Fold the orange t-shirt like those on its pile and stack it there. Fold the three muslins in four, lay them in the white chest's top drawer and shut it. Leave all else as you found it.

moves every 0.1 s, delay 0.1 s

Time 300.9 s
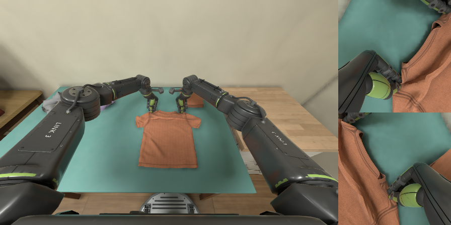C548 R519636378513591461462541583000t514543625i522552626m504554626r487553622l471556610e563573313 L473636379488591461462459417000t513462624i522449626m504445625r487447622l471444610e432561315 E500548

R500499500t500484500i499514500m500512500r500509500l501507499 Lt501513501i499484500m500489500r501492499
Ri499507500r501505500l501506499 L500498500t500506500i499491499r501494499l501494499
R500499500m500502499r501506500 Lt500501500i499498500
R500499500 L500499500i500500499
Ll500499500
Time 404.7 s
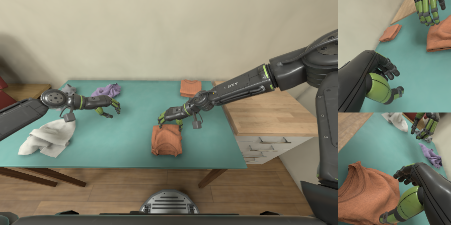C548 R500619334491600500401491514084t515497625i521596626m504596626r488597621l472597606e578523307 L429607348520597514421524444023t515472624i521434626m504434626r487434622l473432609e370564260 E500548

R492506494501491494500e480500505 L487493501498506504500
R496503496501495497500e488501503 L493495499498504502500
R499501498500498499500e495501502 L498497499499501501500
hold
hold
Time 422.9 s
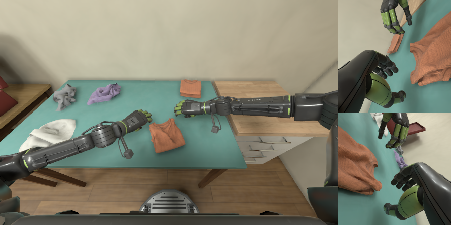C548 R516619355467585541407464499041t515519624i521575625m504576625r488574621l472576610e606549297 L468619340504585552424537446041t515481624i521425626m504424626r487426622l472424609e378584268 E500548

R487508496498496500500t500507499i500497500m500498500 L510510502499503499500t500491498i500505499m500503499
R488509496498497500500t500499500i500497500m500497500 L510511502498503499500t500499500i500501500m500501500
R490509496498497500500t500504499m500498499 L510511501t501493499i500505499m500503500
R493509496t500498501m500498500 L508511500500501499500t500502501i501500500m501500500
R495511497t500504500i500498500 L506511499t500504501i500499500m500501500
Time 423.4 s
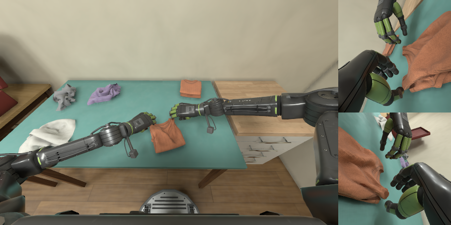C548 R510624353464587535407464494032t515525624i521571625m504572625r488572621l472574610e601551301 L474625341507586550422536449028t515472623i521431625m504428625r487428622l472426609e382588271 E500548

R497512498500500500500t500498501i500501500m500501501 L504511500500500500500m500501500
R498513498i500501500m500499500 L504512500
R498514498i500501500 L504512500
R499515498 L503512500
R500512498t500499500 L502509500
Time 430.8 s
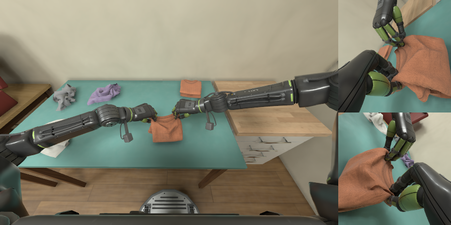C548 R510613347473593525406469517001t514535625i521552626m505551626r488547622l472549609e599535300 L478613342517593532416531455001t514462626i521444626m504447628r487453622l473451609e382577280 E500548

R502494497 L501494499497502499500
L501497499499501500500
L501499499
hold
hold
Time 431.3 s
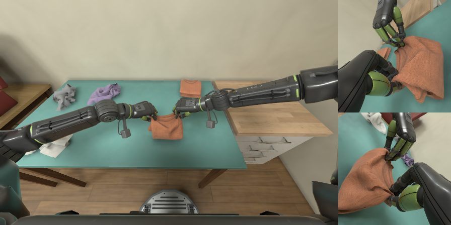C548 R511611346474594523407470519001t514535625i521552626m505551626r488547622l472549609e598530299 L479611342518594529415530456001t514462626i521444626m504447628r487453622l473451609e382574282 E500548

hold
hold
hold
hold
hold
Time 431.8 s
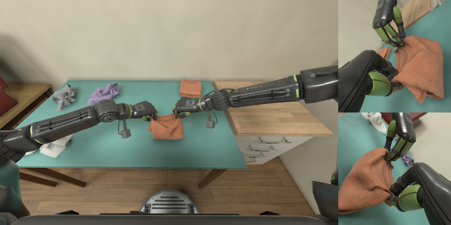C548 R511611346474594523407470519001t514535625i521552626m505551626r488547622l472549609e598530299 L479611342518594529415530456001t514462626i521444626m504447628r487453622l473451609e382574282 E500548

hold
hold
hold
hold
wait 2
R502492499503503501500 L502492501503500500500
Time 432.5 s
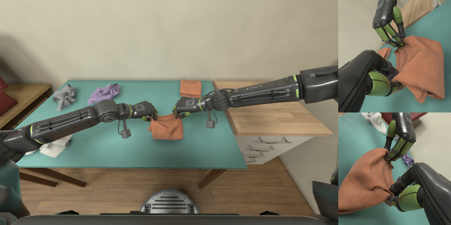C548 R511611346474594523407470519001t514535625i521552626m505551626r488547622l472549609e598530299 L479611342518594529415530456001t514462626i521444626m504447628r487453622l473451609e382574282 E500548

R505485500506507502500 L504486504506500499500
R508480502508510502500 L507481506509500499500
R511479504510511502500 L510479509511499499500
R513482506510509502500 L513481512510498499500e509501511
R515486508509507502500 L515485513509498499500e512504513
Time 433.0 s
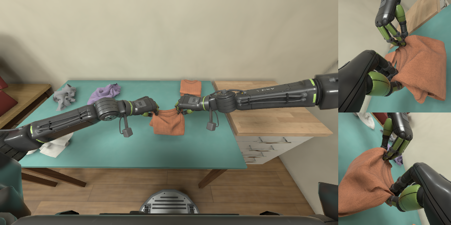C548 R514603348476590537411464528001t514535625i521552626m505551626r488547622l472549609e606533294 L482604345519589541416536460001t514462626i521444626m504447628r487453622l473451609e384575283 E500548

R517488511508506502500 L516488515508498499500
R518489513507505502500 L517489517507497499500
R520490516507504502500 L520491518507497499500
R522492519506504502500 L522492519507497499500
R524494522505504502500 L524493521506497498500
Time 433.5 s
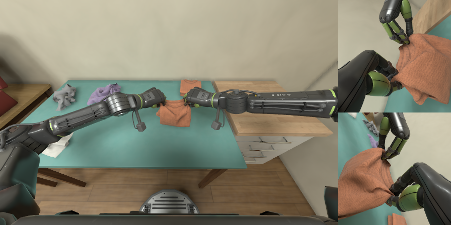C548 R523597355477582553415457531001t513535625i521552626m505551626r488547622l472549609e615539287 L491597355519582554418543462001t514462626i521444626m504446628r487453622l473451609e392579291 E500548

R524495523505503502500 L524495522505498498500
R521497519503502501500 L520497517503498499500
R514498513502501500500 L514497512502499500500
R507498506 L506498506
R501498501 L501499500501500499500
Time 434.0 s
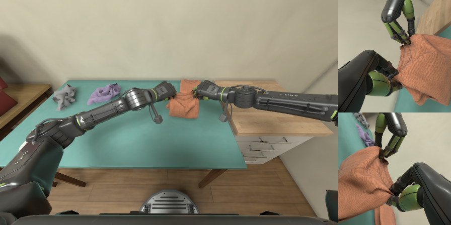C548 R534595367478578559418452532001t513535625i520552626m505551626r488547622l472549609e618544283 L502595366518578560420547462001t514462626i521444626m504446628r487453622l473451609e404583299 E500548

hold
hold
hold
hold
L498499499
L497498499
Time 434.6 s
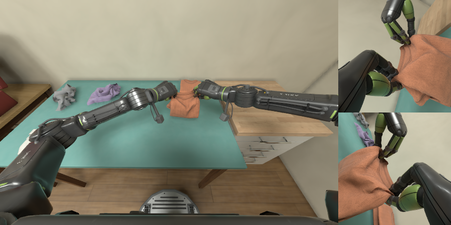C548 R535594367478577559418452532001t513535625i520552626m505551626r488547622l472549609e618544283 L503595366518577561421548463001t514462626i521444626m504446628r487453622l473451609e405583299 E500548

hold
hold
hold
R500499499 B501500500
B507497499
B518491497
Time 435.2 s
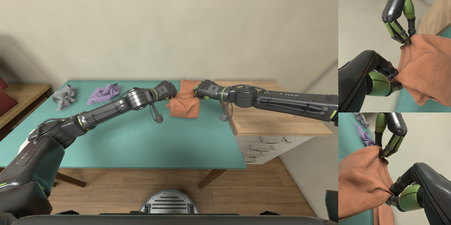C548 R535594367478577559418452532001t513535625i521552626m505551626r488547622l472549609e618544283 L503594366519577561421548463001t514462626i521444626m504446628r487453622l473451609e405583299 E500548

B531485495
B540481494
B545479493
B546478493
B541480494
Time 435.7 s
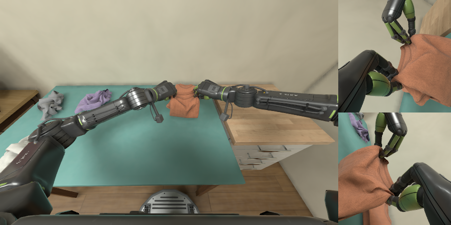C548 R535595368478577559418452532001t513535625i521552626m505551626r488547622l472549609e616544281 L503595366518577561421548463001t514461626i521444626m504446628r487453622l473451609e403583296 E500548

B533484495
B522490496
B510495498
hold
hold
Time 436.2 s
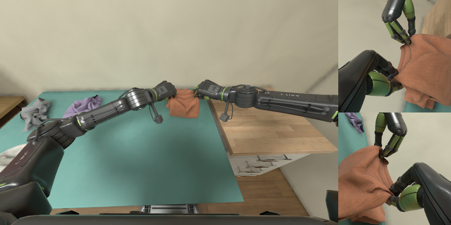C548 R535595366478577559418452532001t513535625i521552626m505551626r488547622l472549609e618544281 L502595365518577561421548462001t514461626i521444626m504446628r487453622l473451609e404583297 E500548

hold
hold
hold
hold
hold
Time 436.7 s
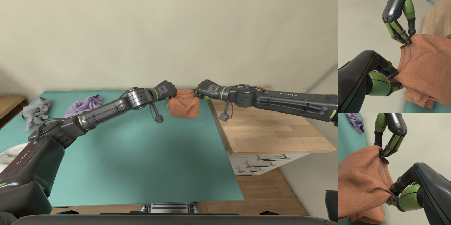C548 R535595367478577559418452532001t513535625i521552626m505551626r488547622l472549609e618544283 L503595366518577561421548463001t514461626i521444626m504446628r487453622l473451609e405583299 E500548

hold
hold
hold
hold
Re499500501 L500498499e500501501
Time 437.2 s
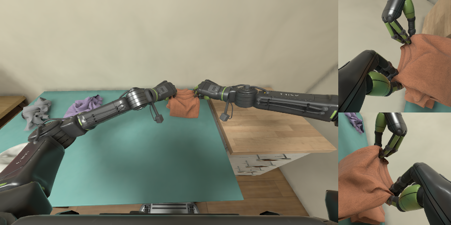C548 R535594367478577559418452532001t513535625i521552626m505551626r488547622l472549609e618544283 L503594366518577561421548463001t514461626i521444626m504446628r487453622l473451609e405583299 E500548

R499498499e499500500 Le500502503
Re498500500 L499498499e500504503
Re498499499 Le500505503
Re497499499 L499497499e500506504
Re497500498 Le500507505
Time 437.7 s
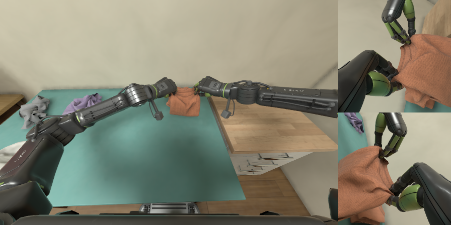C548 R535590367478577559418452532001t513535625i521552626m505551626r488547622l472549609e618539283 L503589366518577561421548463001t514461626i521444626m504446628r487453622l473451609e405580300 E500548

Re496500498 Le501507505
Re496500497 Le501507505
Re495500497 Le501507505
Re495501496 Le501508505
Re494501496 L499498500e501508505
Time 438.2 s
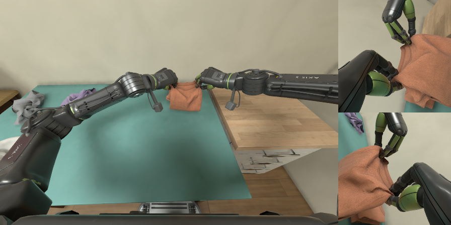C548 R535578367478577559418452532001t513535625i521552626m505551626r488547622l472549609e616529281 L503578366518577561421548463001t514461626i521444626m504446628r487453622l473451609e405573303 E500548

Re494501496 Le502508504
Re495501497 Le502507503
Re495501497 Le501505503
Re496502498 L500500499e501505502
Re497501499 Le501504501
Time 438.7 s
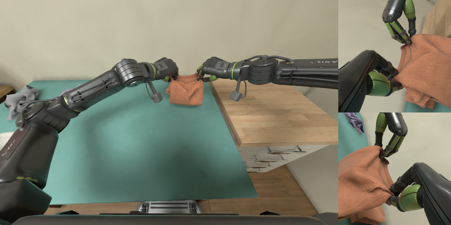C548 R535569367478577559418452532001t513535625i521552626m505551626r488547622l472549609e613520279 L503569366518577561421548463001t514461626i521444626m504446628r487453622l473451609e406567305 E500548

R499499499e498501500 L499499499e500502501
Re498501500
hold
hold
hold
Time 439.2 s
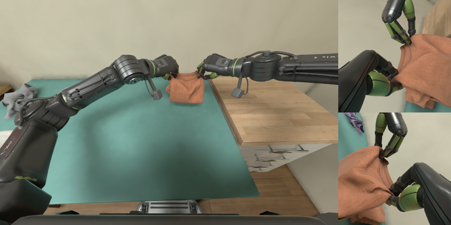C548 R535567367478577559418452532001t513535625i520552626m505551626r488547622l472549609e613518278 L503567366518577561421548463001t514461626i521444626m504446628r487453622l473451609e406566306 E500548

R500500499
hold
R499499501 L499499501
R499499505 L498500506
R498500510501501500500 L498500511501499499500
R497501516502501500500 L498501516502499499500
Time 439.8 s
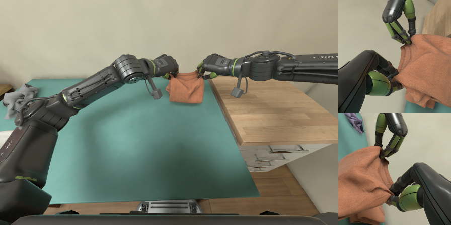C548 R535567369478577559418452532001t513535625i521552626m505551626r488547622l472549609e612518279 L502567368518577561421548463001t514461626i521444626m504446628r487453622l473451609e406566306 E500548

R498502519502501500500 L497502520502499499500
R498503520502502500500 L498503522502499498500
R498503520502502501500 L498504521503499498500
R499503519503502501500 L498504520503499499500
R499503519 L498504521502499499500
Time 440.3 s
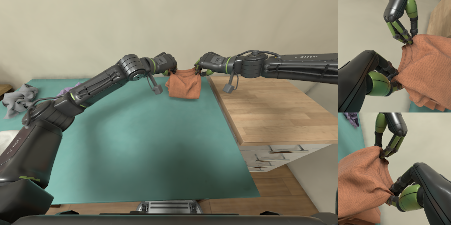C548 R534569379479575562419451533001t513535625i521552626m505551626r488547622l472549609e609523286 L502568379519574564423552463001t514461626i521444626m504446628r487453622l473451609e409568307 E500548

R499504519503501500500 L499505521502499498500
R500505519503502500500 L499506521503499498500
R501507519503502500500 L500507520503498498500
R501507518503502500500 L501507520503498498500
R501509517 L501508519503499498500
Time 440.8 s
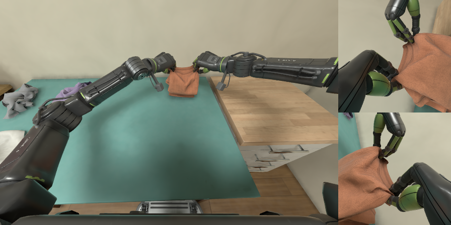C548 R534572391481572567420449532001t513535625i521552626m505551626r488547622l472549609e606530293 L502572391520571567425555464001t514461626i521444626m504446628r487453622l473451609e413570308 E500548

R501509517502501499500 L501510518
R501511516503502499500 L500512517502499498500
R501512513502502500500 L500512515502499498500
R501510509 L500510510501499498500
R500506505501501500500 L500506506501499499500
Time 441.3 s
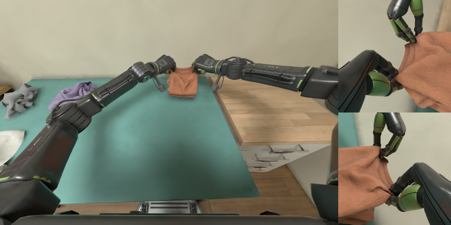C548 R535578400483570569421448533001t513535625i521552626m505551626r488547622l472549609e602539298 L503578402521568570428559465001t514461626i521444626m504446628r487453622l473451609e419573310 E500548

R500502501
hold
R500499499 L499499499
hold
hold
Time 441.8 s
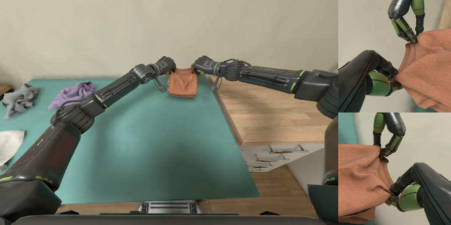C548 R535580402484569570421448533001t513535625i521552626m505551626r488547622l472549609e602541299 L503580404521567571428560464001t514461626i521444626m504446628r487453622l473451609e420574310 E500548

hold
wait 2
R498498502 L499499502
R497499505501501500500 L497500506500500499500
R496501508501502500500 L497501510501501499500
R496502510501502500500 L497502513501501499500
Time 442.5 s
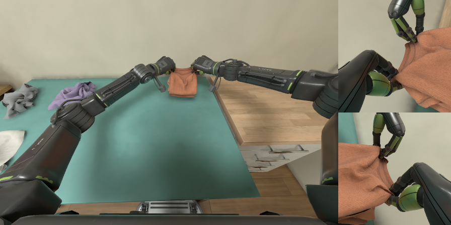C548 R535580404484569571422448534001t513535625i521552626m505551626r488547622l472549609e601542300 L502581406522567571429560465001t514461626i521444626m504446628r487453622l473451609e421573310 E500548

R497503510501502500500 L497502513501500499500
R498504510 L498503512501500498500
R499504510502501500500 L499505511
R501506510 L500506510502500499500
R502508510502501499500 L502508509502499499500
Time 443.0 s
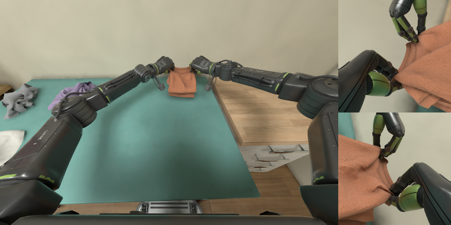C548 R534583410486568572423447535001t513535625i521552626m505551626r488547622l472549609e597546304 L502583414524565572430563466001t514461626i521444626m504446628r487453622l473451609e424568312 E500548

R502509509502501499500 L502509509502499499500
R501510508502501500500 L502510509502499499500
R501510507 L501509508502499499500
R502510507502501500500 L501510507501500498500
R501510507 L500509507
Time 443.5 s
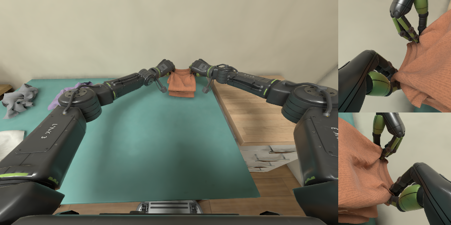C548 R535589416487566574423446534001t513535625i520552626m505551626r488547622l472549609e593554306 L503589420524562574432565468001t514461626i521444626m504446628r487453622l473451609e431562315 E500548

R500511506501501500500 L500511506501499499500
R500511505501502500500 L500512505501499499500
R501512505 L501513504501499499500
R501512505502500499500 L501511504502499499500
R500509503502500499500 L500510503501499499500
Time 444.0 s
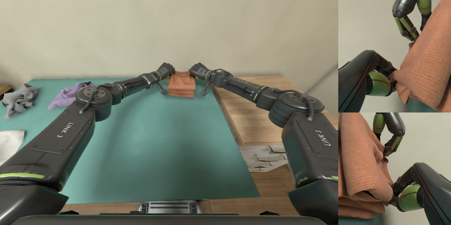C548 R536596420489564576423446535001t513535625i520552626m505551626r488547622l472549609e589561308 L504596424525560576434568468001t514461626i521444626m504446628r487453622l473451609e441562316 E500548

R500506501 L500506501501499499500
R500503500 L500503499
hold
hold
R500500500t504522492 Lt503478492r500499500
Rt503515494i500493497m499498497r499505500l499504501 L499500498t502485495i499507497m500505496r500495500l499496501
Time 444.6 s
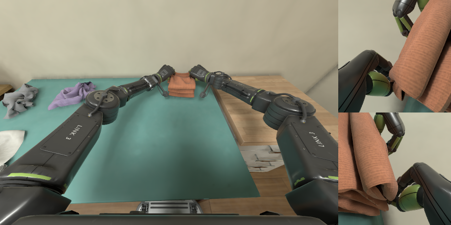C548 R536598421489563577423446534001t513535625i520552626m505551626r488547622l472549609e587565309 L504598425525559577435569468001t514461626i521444626m504446628r487453622l473451609e446565316 E500548

R501499500t502502498i501507501m499508499r500510500l499512501 L498499498499499500500t502500498i500497499m500495497r500488500l498487501
R501498500t502493499i500512500m500511500r499521502l500519501 L498498498t501510499i500490499m500487499r500485500l499484501
R501497499t502490500i500513500m500512500r500515501 L498497498t501513499i500490499m500488499r500483501l500483500
R501497498501500500500t501489501i500514499m500510500r500510499l501508499 L497496498t501514500i500490500m500491499r500490500l501491499
R500497498t500495500i500506498m500505499l501503499 Lt501512499i500496500m500498498
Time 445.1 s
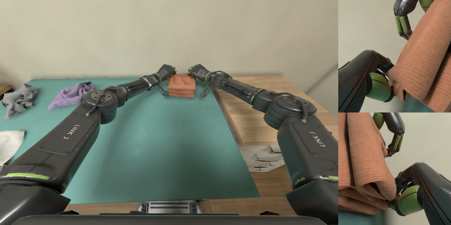C548 R537598421489563577423446534020t515529624i521564626m504563626r487566623l472567610e587564308 L504598425525560576435568467018t514467624i521435625m504434627r487436622l472433610e445565316 E500548

R499497498t500499500i500501499 L499498497t501510500m500500499r500499499
R499497499i500497500 Lt501509500i500501500
Rt500501500 L499499498t501507501i500501500
hold
Lt501505502
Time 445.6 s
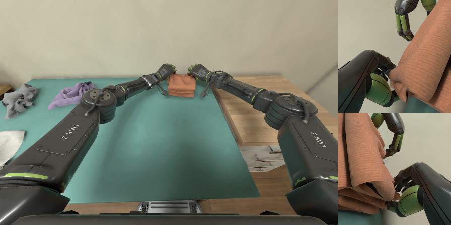C548 R537597421489563577423446534025t515527624i521567626m504566625r487567621l472569609e588564308 L503597425525560576435568467026t515475623i521433625m504433625r487433622l472431609e444564316 E500548

hold
Lt501504502
Lt501503502
R498498499
Lt502502501
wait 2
R503499498 L496499497t501502501
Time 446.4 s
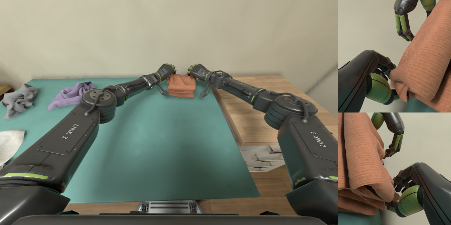C548 R536597421489563577423446534024t515527624i521566626m504566625r487567621l472569609e588564308 L503597425524560576435568467026t515474625i521433625m504433625r487433622l472431609e444564316 E500548

R507498497 L493499497501501500500
R510497496499500500500 L489498498
R512496495 L487496498t500499499
R513495495499500500500 L485494497499500500500t499497499
R513494495499500500500 L485493497
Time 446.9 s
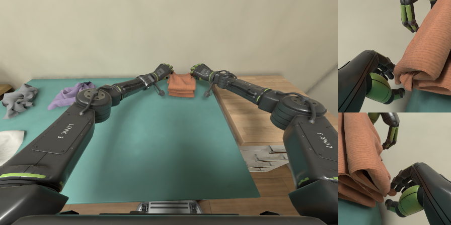C548 R542596419489563577423446534024t515527624i521566626m504566625r487567621l472569609e591563307 L499597425525560576434568468027t516475625i521433625m504433625r487433622l472431609e440563316 E500548

R511492494498500500500 L486492496498500500500
R509491493497500500500 L488491495497500500500
R509489493497500500500 L489489495497500501500
R508488492496500501500 L490488493497500501500
R507487492496500501500 L491487492496500500500
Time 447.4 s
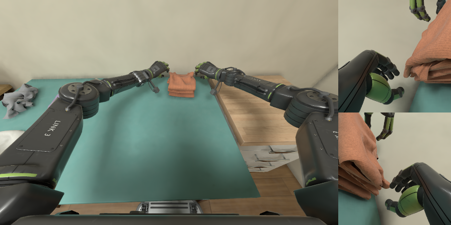C548 R548592416489567573423447537024t515527624i521566626m504566625r487567621l472569609e596557304 L492593424524563573434566465025t515473625i521433625m504433625r487433622l472431609e432558315 E500548

R505486491496500500500 L492486491495500500500
R505487491496500500500 L493486492496500501500
R504487491496500501500 L494487492496500500500
R503487491496500501500 L494488492496500500500
R503486492496500500500 L494487492496500501500
